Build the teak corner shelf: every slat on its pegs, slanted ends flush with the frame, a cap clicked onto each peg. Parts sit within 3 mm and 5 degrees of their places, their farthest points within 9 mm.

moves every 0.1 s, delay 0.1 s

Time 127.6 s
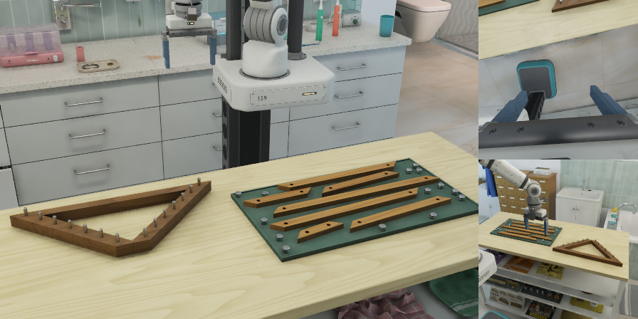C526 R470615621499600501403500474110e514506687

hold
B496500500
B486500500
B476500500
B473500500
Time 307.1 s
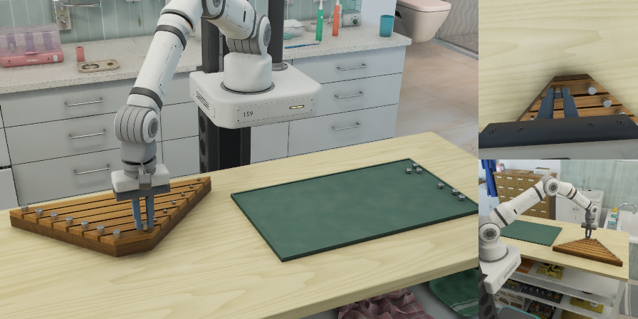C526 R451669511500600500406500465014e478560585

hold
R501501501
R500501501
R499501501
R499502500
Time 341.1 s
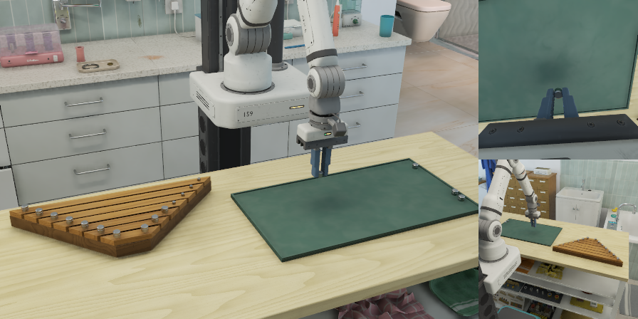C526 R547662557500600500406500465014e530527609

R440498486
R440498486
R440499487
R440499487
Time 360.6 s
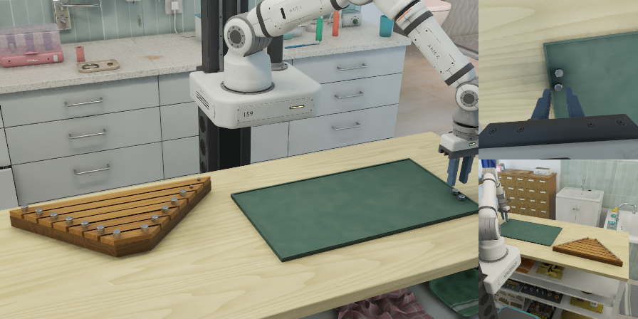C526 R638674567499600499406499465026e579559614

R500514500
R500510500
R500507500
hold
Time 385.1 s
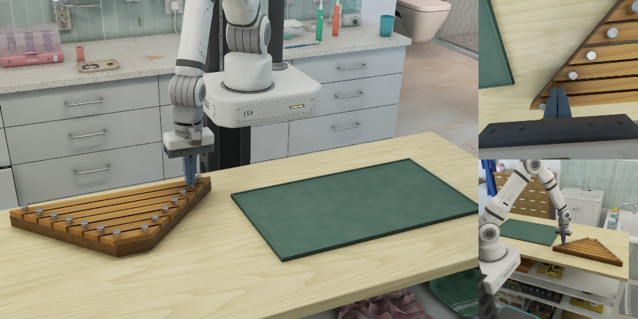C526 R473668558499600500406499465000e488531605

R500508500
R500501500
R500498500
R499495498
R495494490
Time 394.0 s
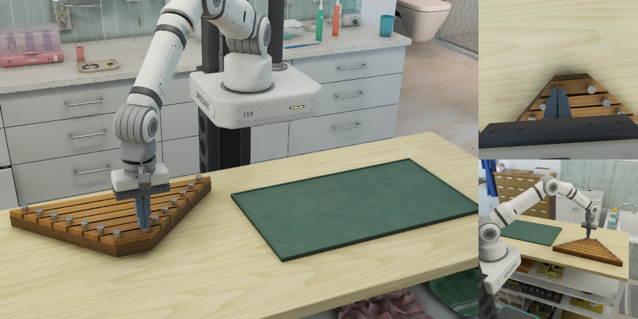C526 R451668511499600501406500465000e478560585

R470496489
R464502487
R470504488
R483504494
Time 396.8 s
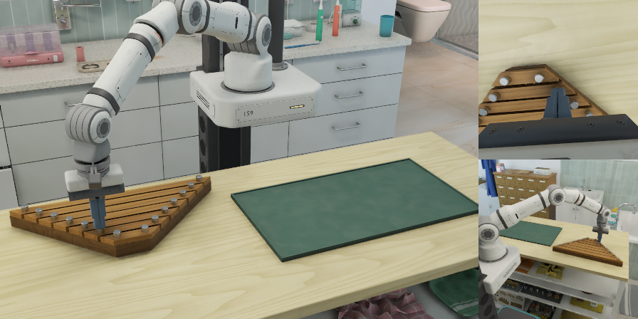C526 R428669510499600500406499465000e466571585

hold
R500510500
R500502500
R500497500
R498495501
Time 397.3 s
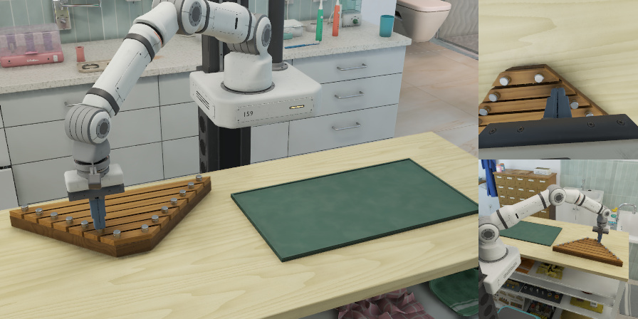C526 R428669510499600501406499465000e466571586

R489494505
R479497510
R475501511
R480503509
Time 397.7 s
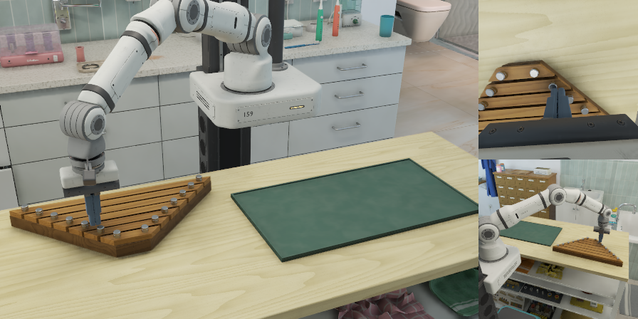C526 R424667512499600501406499465000e465570587

R489504505
R496505502
R499508501
R500510500
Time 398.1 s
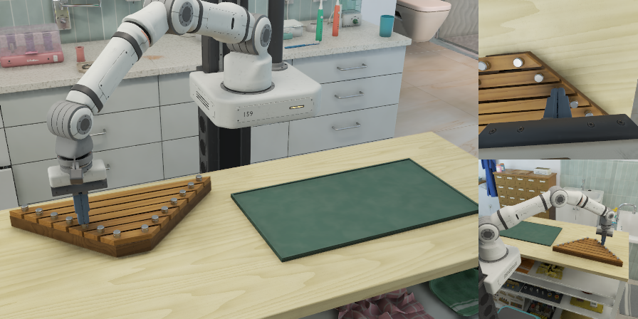C526 R418668514499600501406499465000e461571588

R500515500
R500519500
R500519500
hold
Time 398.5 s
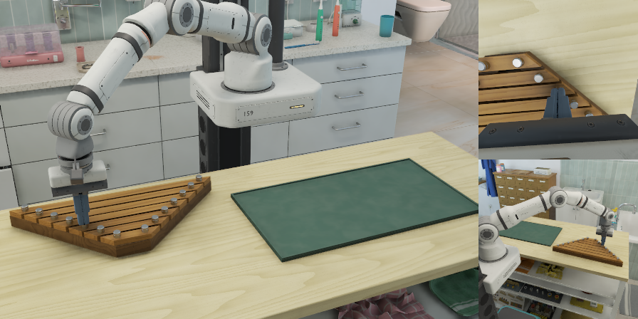C526 R418669514499600500406499465000e461572588

hold
R500510500
R500502500
R500497500
R498495501
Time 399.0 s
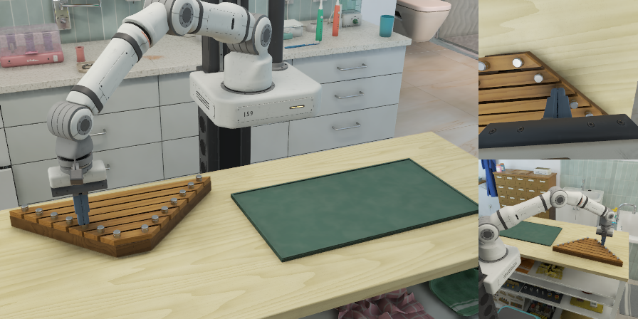C526 R418669514499600501406500465000e461572588

R489494505
R480497510
R476501511
R479503509
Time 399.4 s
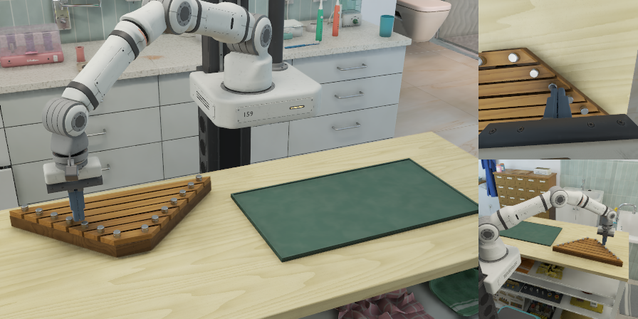C526 R415667516499600501406499465000e460571589

R488505505
R495506502
R499507500
R500510500
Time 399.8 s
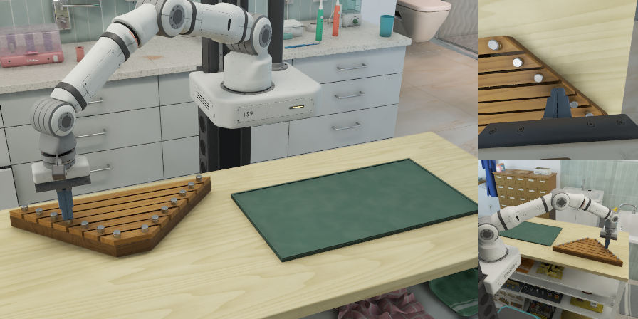C526 R409668519499600501406500465000e457573590

R500515500
R500519500
R500519500
hold
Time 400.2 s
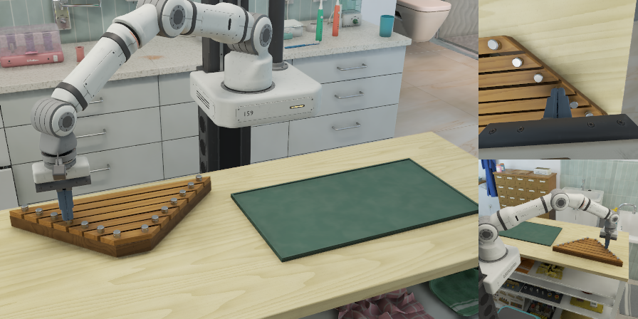C526 R409669519499600500406499465000e456574590

R500520500
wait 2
R500510500
R500502500
R500497500
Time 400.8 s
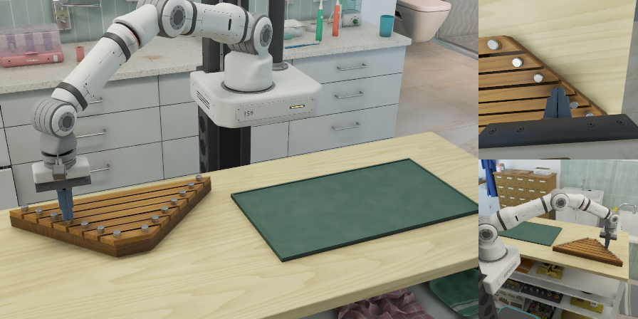C526 R409669519499600500406499465000e456574590

R498495501
R489494505
R480497509
R476501511
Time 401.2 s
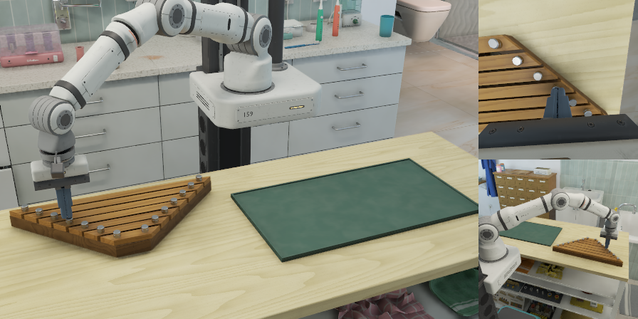C526 R408667519499600501406499465000e456573591

R479503510
R488504505
R495506502
R500508500
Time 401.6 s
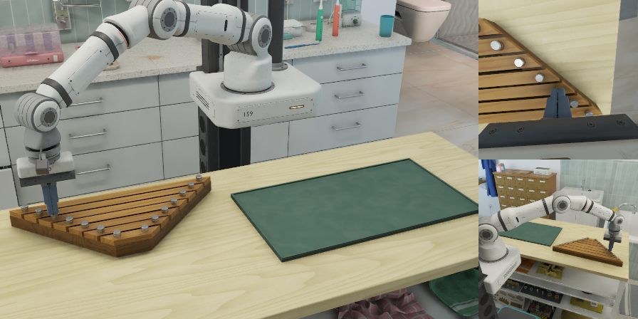C526 R399668523499600501406500465000e452576593

R500510500
R500515500
R500519500
R500520500
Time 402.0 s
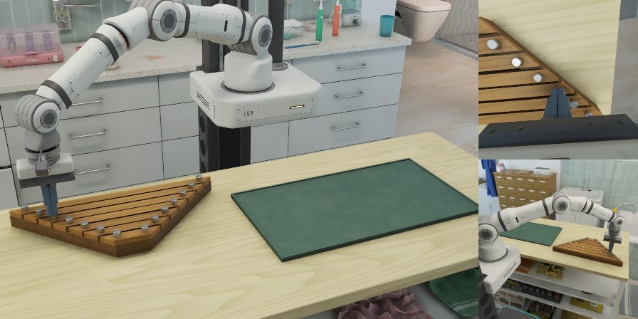C526 R399669523499600500406499465000e451576593

hold
hold
R500510500
R501502500
R501497500
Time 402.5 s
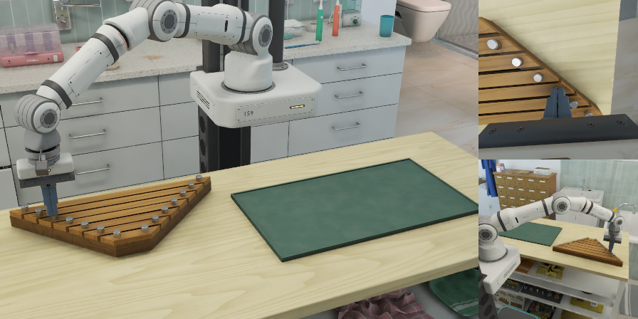C526 R399669523499600500406499465000e451577593

R499495500
R489494504
R479497509
R476501511
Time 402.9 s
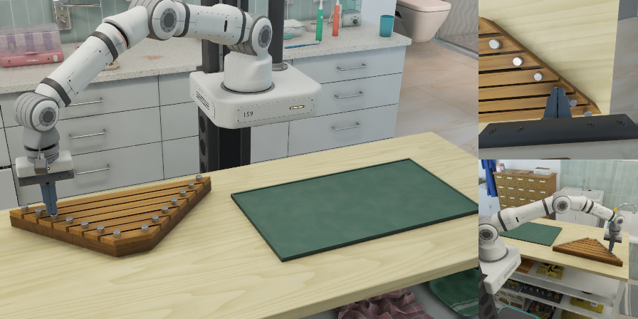C526 R398667523499600501406499465000e451576593

R480503510
R488505506
R495506502
R499507500
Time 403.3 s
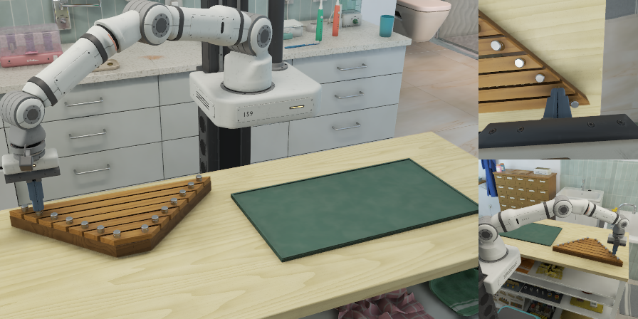C526 R390668527499600501406500465000e447579595

R500510500
R500515500
R500520500
hold
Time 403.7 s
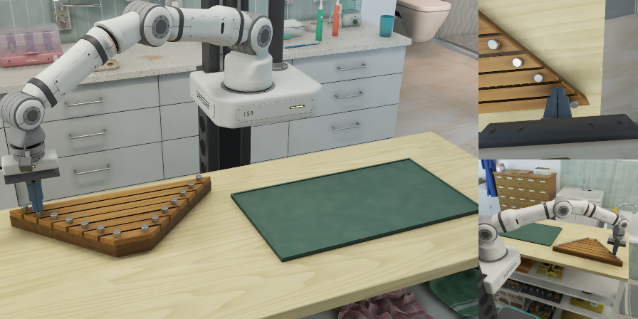C526 R390669527499600500406499465000e447580595

R500520500
hold
hold
R500510500
R500502500
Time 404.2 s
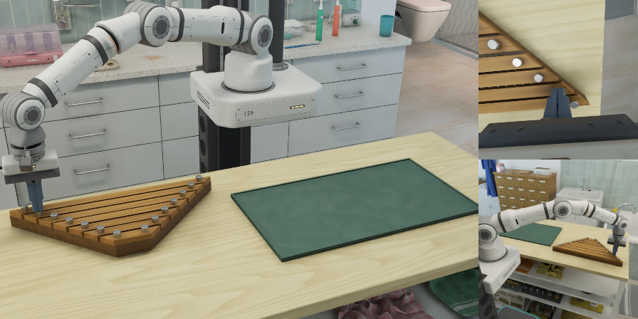C526 R390669527499600500406499465000e447581595

R500497500
R498495501
R489494505
R479497509
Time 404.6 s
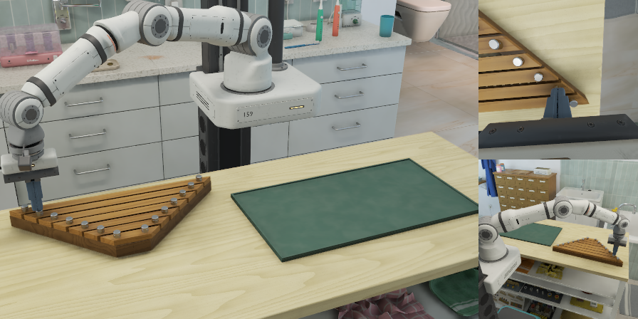C526 R390667528499600501406500465000e447580595

R476501511
R480504509
R488504505
R495505502
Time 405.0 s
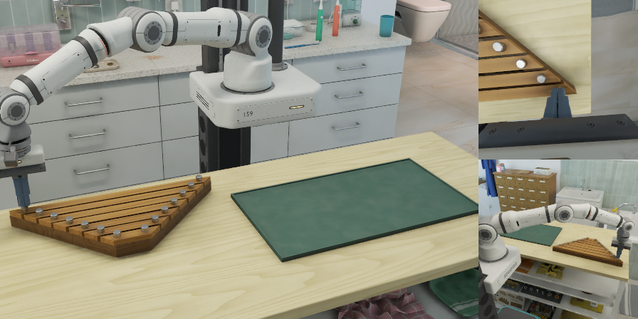C526 R381668531499600501406500466000e443584597

R500507500
R501510500
R500515500
R500520500
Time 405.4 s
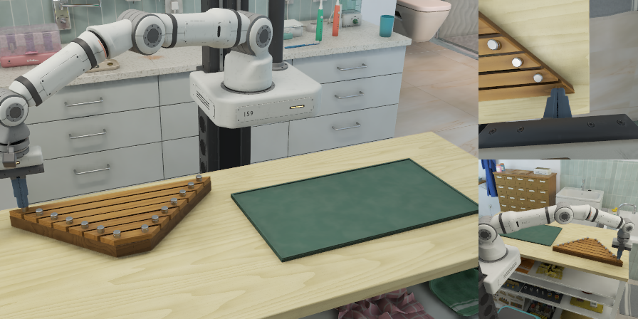C526 R381669532499600500406499465000e442586597

R500520500
hold
hold
R500510500
R500501500
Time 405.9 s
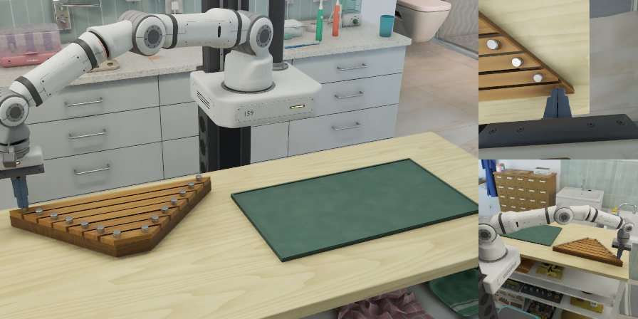C526 R381669532499600500406499465000e442587597

R500495500
R500491500
R501491500
hold
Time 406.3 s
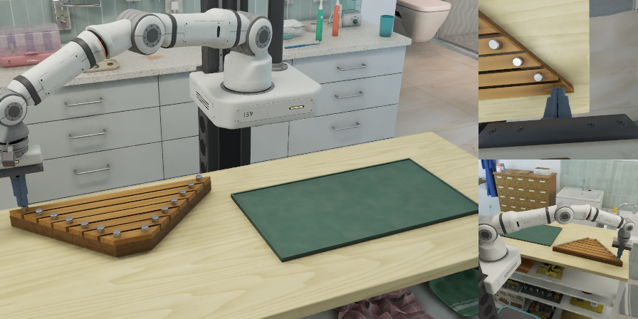C526 R381667532499600501406500466000e442585598

hold
hold
hold
R501490502500500500540
R504478505500500500540
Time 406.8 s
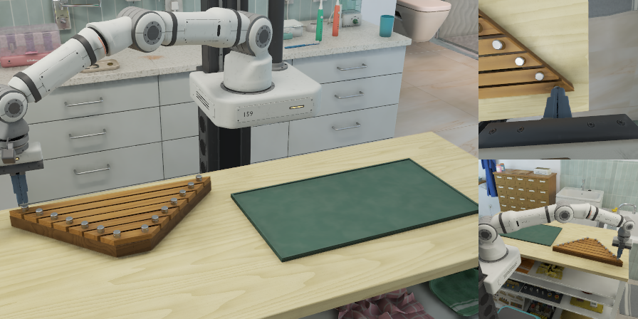C526 R381666532499600501406500466000e442584598

R510467511500500500540
R517464518500500500540
R523463526500500500539
R528464531
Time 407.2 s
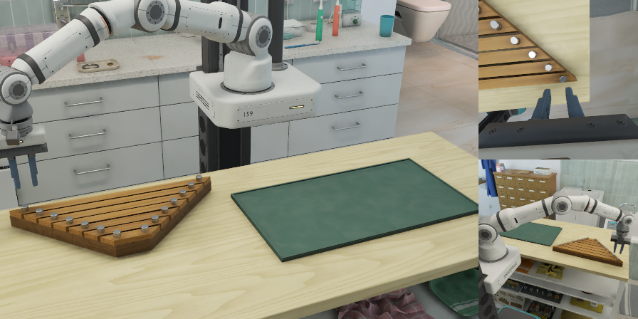C526 R384655535499600501406499465030e445569601

R531468535
R531473534
R526481529
R518487521
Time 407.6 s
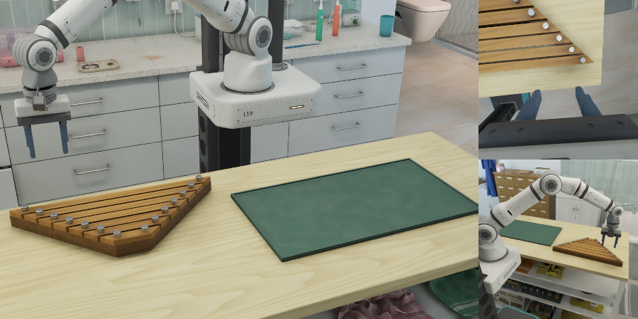C526 R396642548499600500406499465060e454545611

R509494511
hold
R501500500
hold
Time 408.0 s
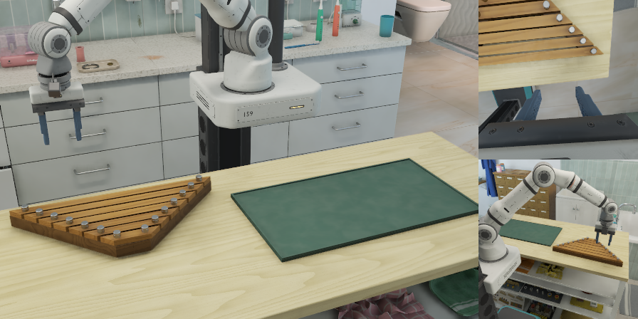C526 R401639554499600500406499465060e458538615

hold
hold
hold
hold
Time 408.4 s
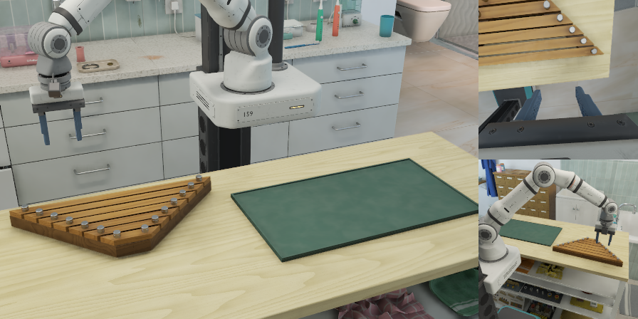C526 R401639554499600501406500465060e458538615

hold
hold
hold
hold
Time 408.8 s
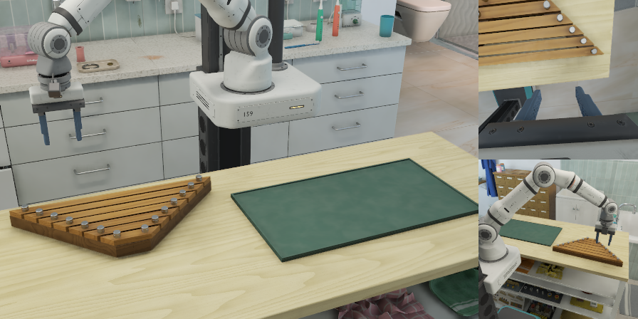C526 R401639554499600501406500465060e458538615

done
